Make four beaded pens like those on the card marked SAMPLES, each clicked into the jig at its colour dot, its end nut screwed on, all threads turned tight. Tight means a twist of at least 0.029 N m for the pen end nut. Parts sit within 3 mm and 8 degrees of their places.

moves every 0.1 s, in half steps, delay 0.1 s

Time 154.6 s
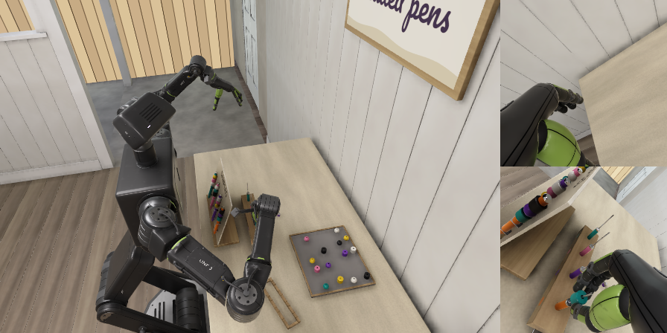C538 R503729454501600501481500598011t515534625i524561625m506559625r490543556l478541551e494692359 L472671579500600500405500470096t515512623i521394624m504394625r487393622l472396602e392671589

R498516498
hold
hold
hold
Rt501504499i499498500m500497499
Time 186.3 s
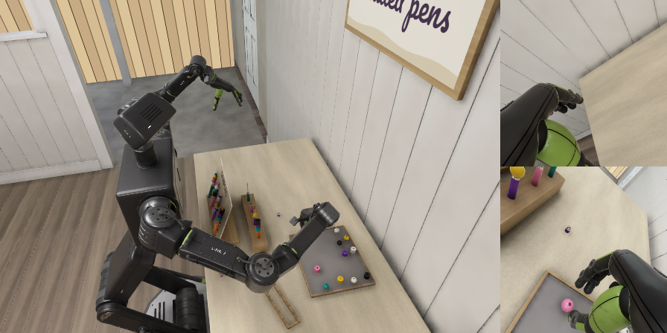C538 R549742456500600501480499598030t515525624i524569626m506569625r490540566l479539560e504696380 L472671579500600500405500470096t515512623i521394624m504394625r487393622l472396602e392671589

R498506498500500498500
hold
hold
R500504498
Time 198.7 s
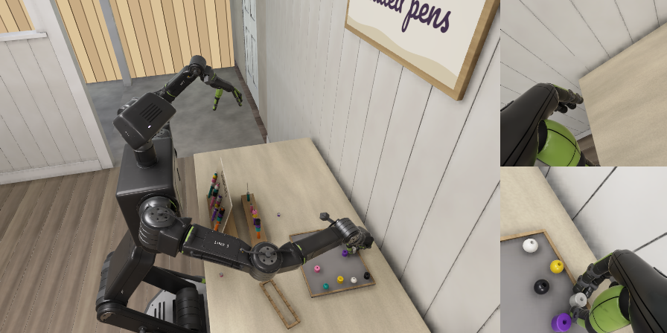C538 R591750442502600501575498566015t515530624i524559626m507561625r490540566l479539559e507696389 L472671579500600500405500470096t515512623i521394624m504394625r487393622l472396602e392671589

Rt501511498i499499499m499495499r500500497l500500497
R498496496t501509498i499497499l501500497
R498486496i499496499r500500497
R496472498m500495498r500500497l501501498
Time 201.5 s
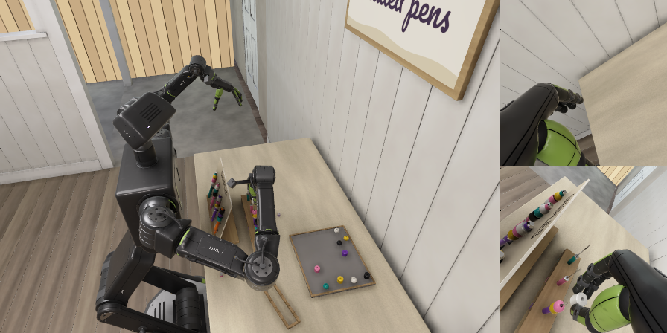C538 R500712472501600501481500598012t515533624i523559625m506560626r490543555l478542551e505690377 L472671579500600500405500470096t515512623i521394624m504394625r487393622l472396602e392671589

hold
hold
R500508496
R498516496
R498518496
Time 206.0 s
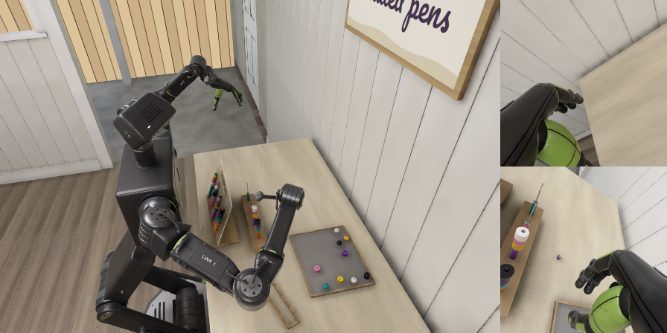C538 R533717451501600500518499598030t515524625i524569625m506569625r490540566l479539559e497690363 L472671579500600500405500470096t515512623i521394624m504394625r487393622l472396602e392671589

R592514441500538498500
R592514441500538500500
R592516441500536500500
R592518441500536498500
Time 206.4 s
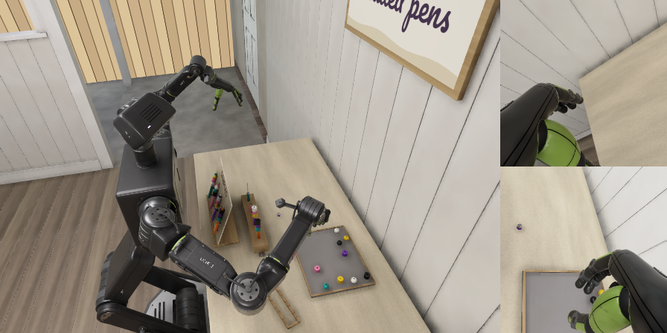C538 R552720441500600501542499591030t515524625i524569625m506569625r490540566l479539559e496690361 L472671579500600500405500470096t515512623i521394624m504394625r487393622l472396602e392671589

R590522443500536498500
R590524443500536498500
R590526443500536498500
R588530446500538498500
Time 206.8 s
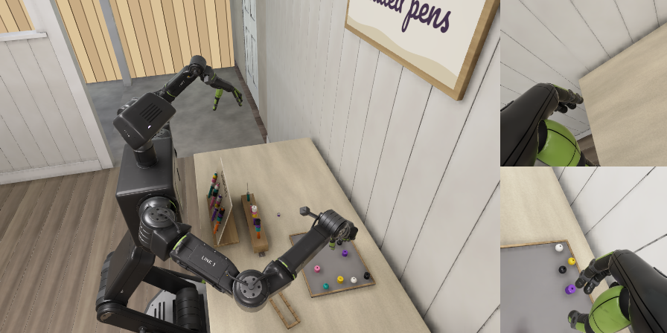C538 R572726428500600501565499576030t515524625i524569625m506569625r490540566l479539559e498690363 L472671579500600500405500470096t515512623i521394624m504394625r487393622l472396602e392671589

R585538448500536498500
R581544451500534498500
R566550458500526498500
R549554470500518498500
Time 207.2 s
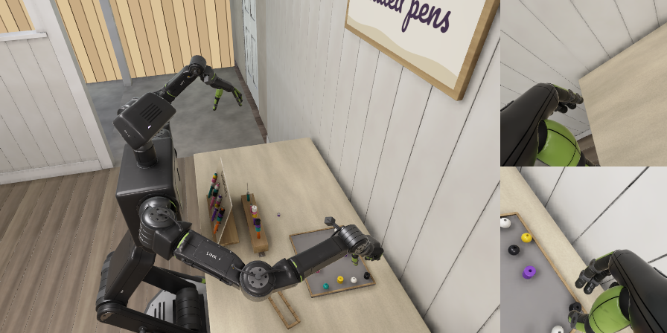C538 R590735418500600501582499557030t515524625i524569625m506569625r490540566l479539559e502692371 L472671579500600500405500470096t515512623i521394624m504394625r487393622l472396602e392671589

R526544483
R509530495498504498500
R502512500
R498502500500500498500
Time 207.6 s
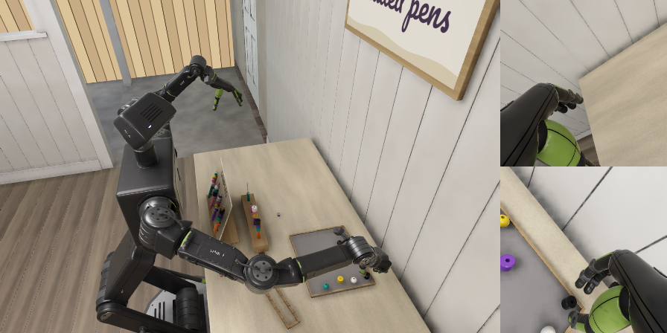C538 R596744414500600500586500551030t515524625i524569625m506569625r490540566l479539559e504694378 L472671579500600500405500470096t515512623i521394624m504394625r487393622l472396602e392671589

hold
hold
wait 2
R498498502
hold
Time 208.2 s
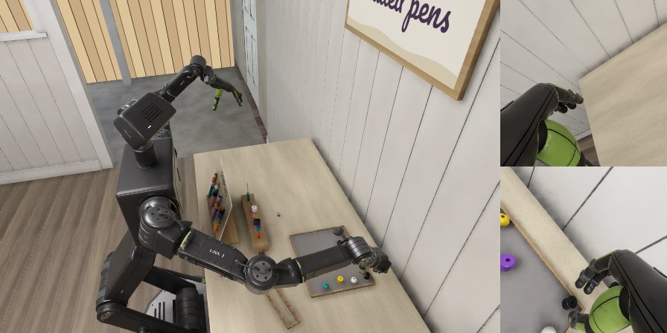C538 R596744415501600501586499552030t515524625i524569625m506569625r490540566l479539559e504694378 L472671579500600500405500470096t515512623i521394624m504394625r487393622l472396602e392671589

hold
hold
R498504498
R500512496
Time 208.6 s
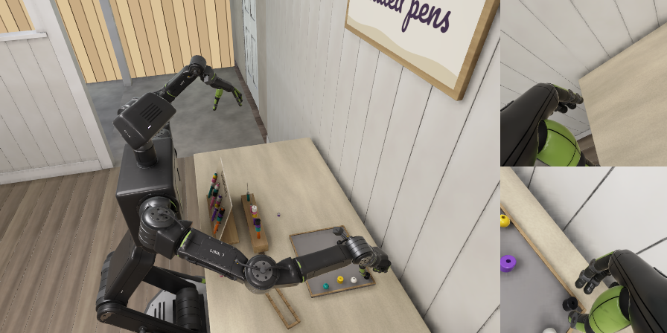C538 R596744415501600501586499552030t515524625i524569625m506569625r490540566l479539559e504694378 L472671579500600500405500470096t515512623i521394624m504394625r487393622l472396602e392671589

R500520496
R498524498
R498524498
R498516498
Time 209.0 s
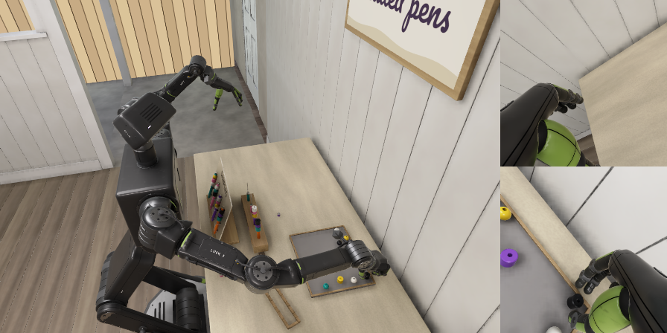C538 R596749415501600500586499552030t515524625i524569625m506569625r490540566l479539559e504696379 L472671579500600500405500470096t515512623i521394624m504394625r487393622l472396602e392671589

R498506498
hold
hold
Rt500506500i500496501m500495500
Ri500496500
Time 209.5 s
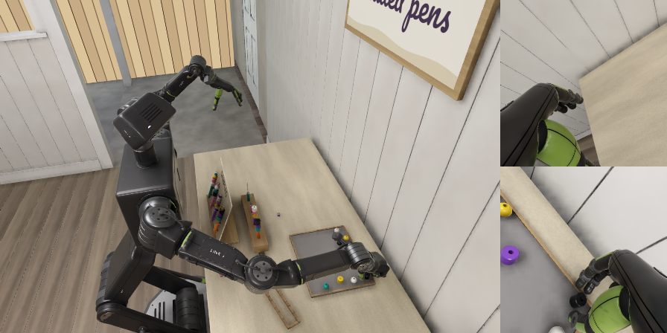C538 R596750415501600501586499552030t515524625i523569625m506569625r490540566l479539559e504697380 L472671579500600500405500470096t515512623i521394624m504394625r487393622l472396602e392671589

R498502498500500500500t500506500i500496500m500495500
Rt500505500i500493500m500500499
Rt500505500i500495500
Rt500505500i500495500
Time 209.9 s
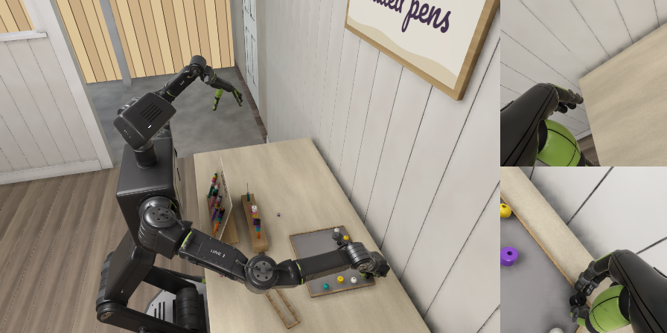C538 R596750415502600501586498552019t515531625i524564626m506566626r490540566l479539559e504697380 L472671579500600500405500470096t515512623i521394624m504394625r487393622l472396602e392671589

Rt500505500i500493499
Rt501503499i500497499m500499500
Rt501506497i499495498m500496499r500501498l500501499
Rt502508497i499495498r500500497l501500497
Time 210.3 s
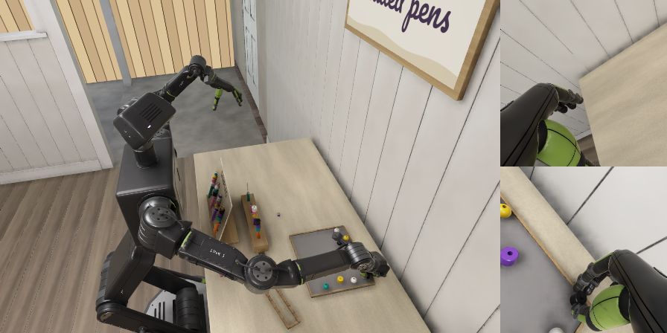C538 R596750415502600501586498551016t514534625i524562626m506567625r490540566l479539559e504697379 L472671579500600500405500470096t515512623i521394624m504394625r487393622l472396602e392671589

R496496496i499494498m500496499
R496486496i499493498r500500497l501500497
R496470500t501505499i499494499r500500497
R489456505t501503499i499496499m500499500l500500498
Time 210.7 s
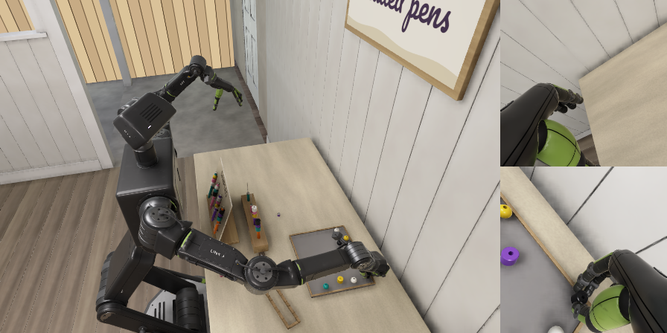C538 R596748415501600501586499551012t515536624i524561625m506563624r491540562l480539556e503697379 L472671579500600500405500470096t515512623i521394624m504394625r487393622l472396602e392671589

R478454515500496500500t501504499r499500497l500500498
R464462524500492500500r499501498l500501498
R457472533500488500500
R448474538500484500500e484524482
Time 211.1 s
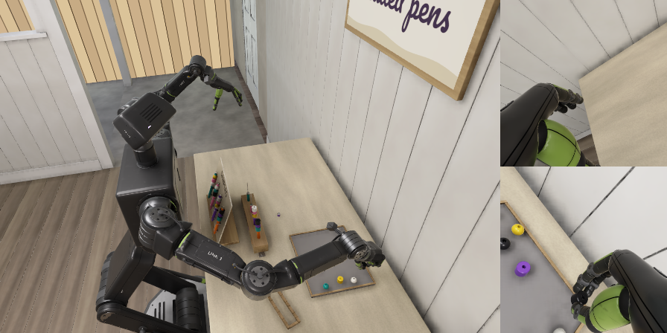C538 R590740419502600500584498555012t515535624i524561625m506563625r490540559l479540553e502694373 L472671579500600500405500470096t515512623i521394624m504394625r487393622l472396602e392671589

R433468548502474502500r500501499l500501500e482530484
R422466555502466502500t501505499i499496499
R416466562500462500500t501506498r500501499l500501499
R416468562500462500500t501507498i499495499m500498499r500501498
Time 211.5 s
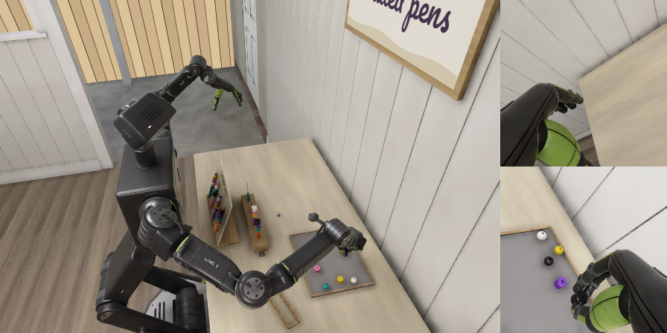C538 R576734430502600501571498571012t515535624i524561625m506563625r490541559l479541553e498698369 L472671579500600500405500470096t515512623i521394624m504394625r487393622l472396602e392671589

R415470564500460502500l500500498
R416470562500462502500i499494498r500501498
R416472562500462502500l500500499
R416472562500462502500
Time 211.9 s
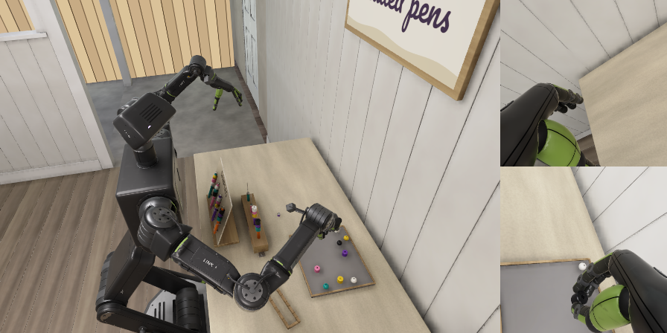C538 R557728443502600500548499588012t515535624i524561626m506563624r490542557l478541551e497698367 L472671579500600500405500470096t515512623i521394624m504394625r487393622l472396602e392671589

R415472564502460502500
R415472564502462502500
R414474562500462502500
R414474562500462500500t501505499i499496499
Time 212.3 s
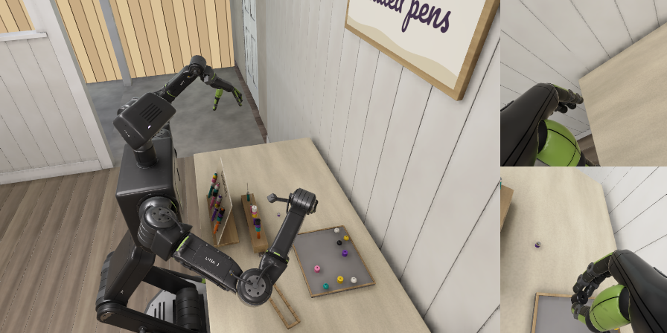C538 R539722457501600501521499598012t515535624i524561625m506563624r490542556l478541551e499698370 L472671579500600500405500470096t515512623i521394624m504394625r487393622l472396602e392671589

R416474562500462500500m500499500
R414474562500462502500t501504499r500500501l501500501
R414476562500462502500
R416476562502462500500
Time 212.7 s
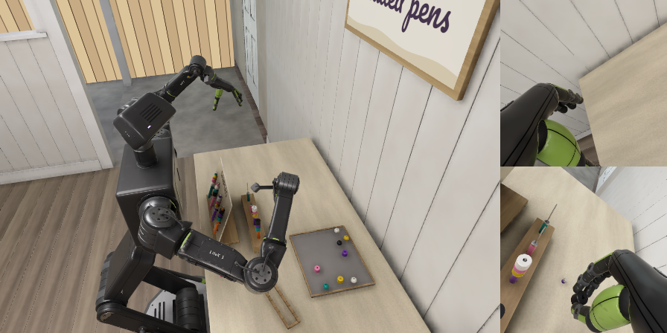C538 R520717471501600500492500600012t515535624i524561626m506563624r490542557l478541551e503698379 L472671579500600500405500470096t515512623i521394624m504394625r487393622l472396602e392671589

R416476560502464500500
R418478558500470502500
R427482553500478502500
R444490539500488500500
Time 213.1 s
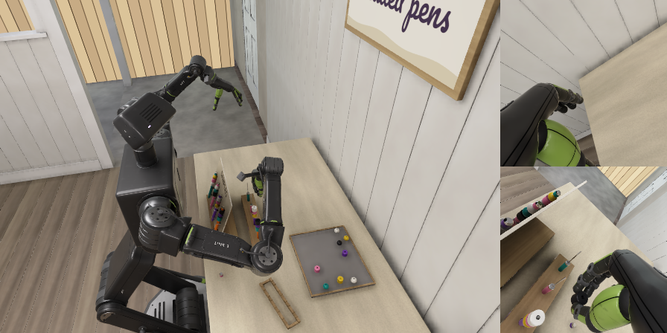C538 R503713484501600501468500595012t515535624i524561626m506563624r490542557l479541552e507696392 L472671579500600500405500470096t515512623i521394624m504394625r487393622l472396602e392671589

R463496524500494500500
R477498513
hold
R498498498502500500500
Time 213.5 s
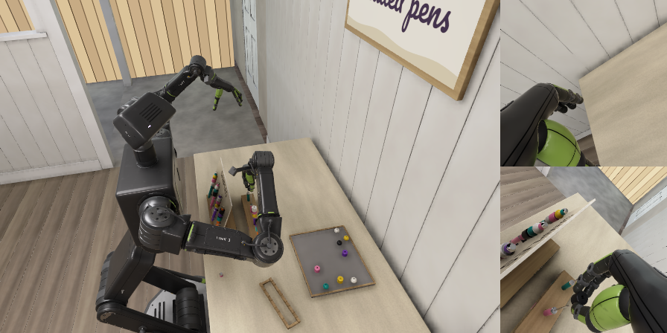C538 R495712489500600500464500593012t515535624i524561626m506563624r490542557l479541552e508696399 L472671579500600500405500470096t515512623i521394624m504394625r487393622l472396602e392671589

hold
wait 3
R500498496
hold
hold
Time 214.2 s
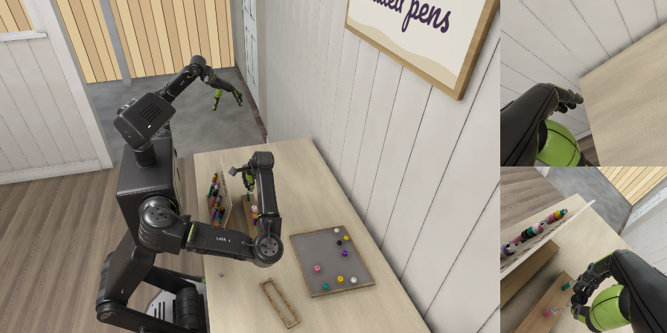C538 R496712489500600501464499593012t515535624i524561626m506563624r490542557l479541552e508696399 L472671579500600500405500470096t515512623i521394624m504394625r487393622l472396602e392671589

hold
R499506492
R499514488
R499518490
R497516494
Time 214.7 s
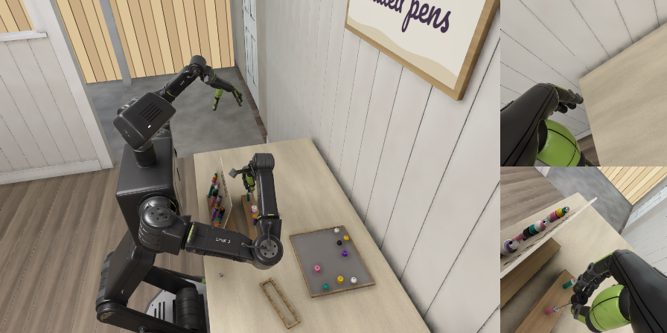C538 R496714488500600501464499593012t515535624i524561626m506563624r490542557l479541552e507697398 L472672579500600500405500470096t515512623i521394624m504394625r487393622l472396602e392671589

R498514498
R498512498
hold
hold
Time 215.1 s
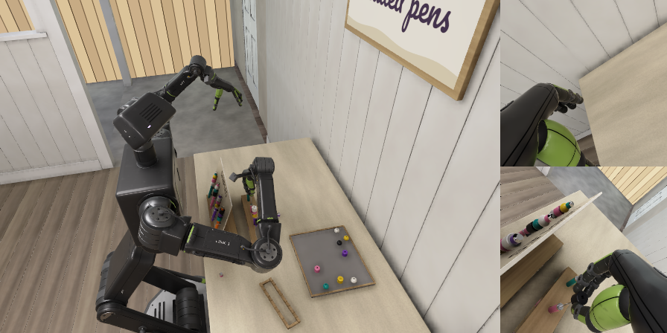C538 R496718488500600501464499593012t515535624i524561626m506563624r490542557l479541552e507699397 L472671579500600500405500470096t515512623i521394624m504394625r487393622l472396602e392671589

hold
R500514498
R500530498
R498544498
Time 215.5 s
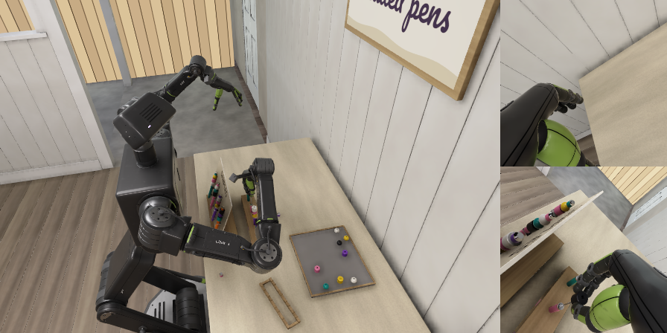C538 R496720488500600501464499593012t515535624i524561626m506563624r490542557l479541552e506701396 L472671579500600500405500470096t515512623i521394624m504394625r487393622l472396602e392671589

R498548498
R498544496
R498532496
R498518498
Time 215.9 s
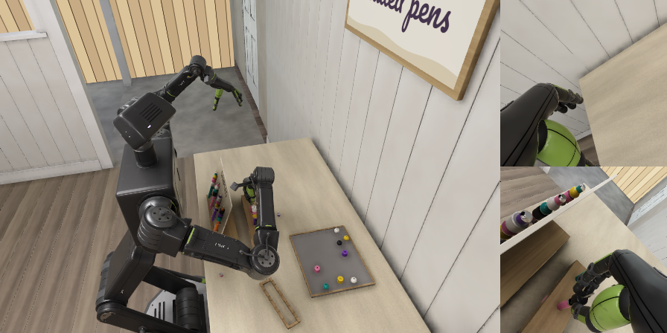C538 R496729488500600501464499593012t515535624i524561626m506563624r490542557l479541552e504705395 L472671579500600500405500470096t515512623i521394624m504394625r487393622l472396602e392671589

hold
hold
hold
Rt501502500i500498500
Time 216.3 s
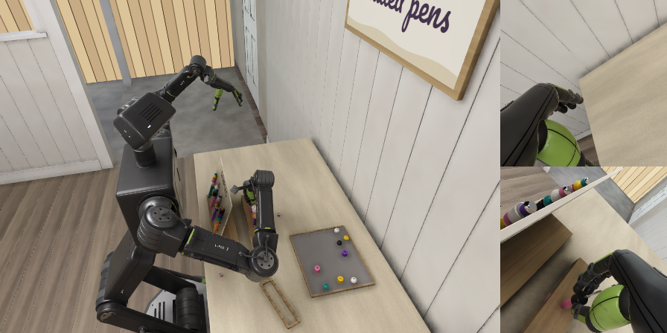C538 R496731488501600501464499593012t515535624i524561626m506563624r490542557l479541552e504707395 L472671579500600500405500470096t515512623i521394624m504394625r487393622l472396602e392671589

R500494498t500501500i500499500m500499500
Rt500498500i500502500m500502500
Rt500496500i500504500m500505500
R498498496t500491499i500509499m500509500r500500502l500499502
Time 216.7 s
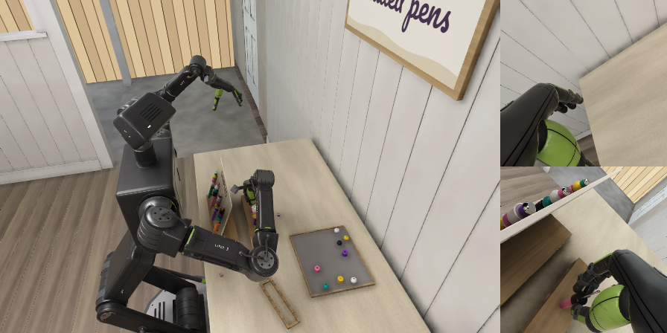C538 R496731488501600501464499593015t515533624i524562626m506564625r490542557l479541552e504706395 L472671579500600500405500470096t515512623i521394624m504394625r487393622l472396602e392671589

Rt500492500r500500503l500498503
Ri500504500m500501501r500500504l501497503
R498490498r500500504l501498503
R498476498r500500502l501499503
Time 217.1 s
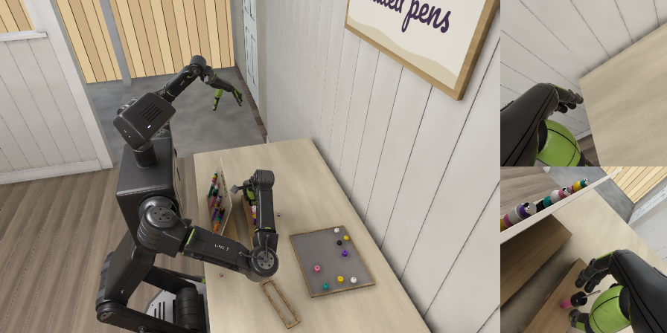C538 R496731488500600501464499593030t514525624i524570625m506571625r490542561l479539555e504706394 L472671579500600500405500470096t515512623i521394624m504394625r487393622l472396602e392671589

R500454498r500500502l500500502
R502438498r500500502l500500502
R503432494
R508438485r500499501
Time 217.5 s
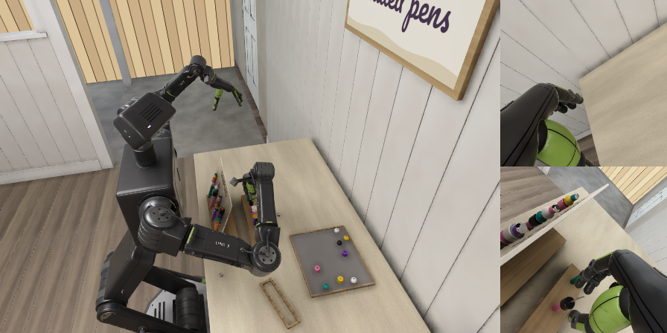C538 R496720488501600501464499593029t514525624i524569626m506569625r490542564l479538558e506702396 L472671579500600500405500470096t515512623i521394624m504394625r487393622l472396602e392671589

R526454461r500499501l500501501
R543468437
R555482421r500499501
R561492415l500500501
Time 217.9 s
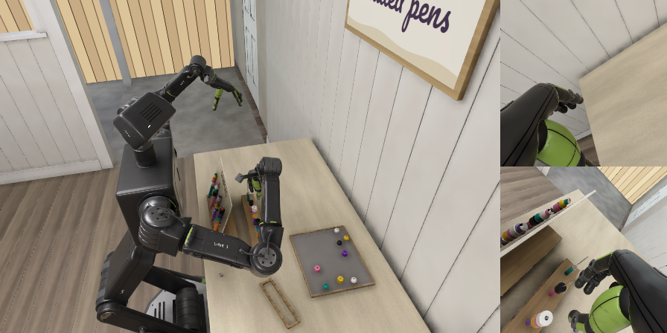C538 R503712478501600501464499593029t514525624i524569626m506569625r490541565l479539559e507696391 L472672579500600500405500470096t515512623i521394624m504394625r487393622l472396602e392671589

R561498415r500499501
R561502417
R561508415
R561512415
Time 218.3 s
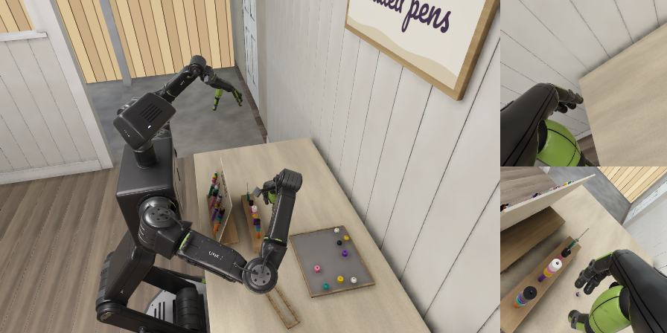C538 R517712461501600501464499593029t514525624i524569626m506569625r490540566l479539560e503696377 L472671579500600500405500470096t515512623i521394624m504394625r487393622l472396602e392671589

R561516415
R559522415
R557528417498500498500
R559532417
